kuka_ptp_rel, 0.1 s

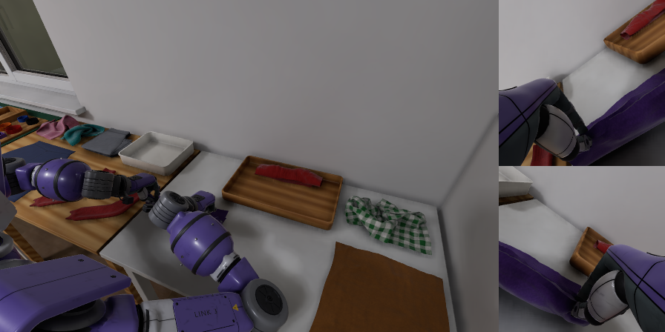R joints 78 40 -58 130 19 -93 66, 506 -101 850, 18 0 -98, 98 -1 18, 0, tips 15 37 125, 17 50 125, 6 45 63, -10 43 56. L joints 100 46 -82 129 26 -86 82, 508 99 850, 17 0 -98, -98 0 -17, 0, tips 16 -40 123, 17 -55 124, 7 -45 63, -10 -43 56. Torso joints 343. Base. Camera 71 -467 1468, 72 34 -61, 41 -91 -3

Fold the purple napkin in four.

R: PTP_REL {A1 -0.80, A2 0.23, A3 -0.35, A4 0.73, A5 -0.85, A6 -0.10, A7 0.45}
R: GRIP(0.4)
L: PTP_REL {A1 -0.70, A2 0.25, A3 -0.35, A4 0.76, A5 -0.93, A6 -0.27, A7 0.52}
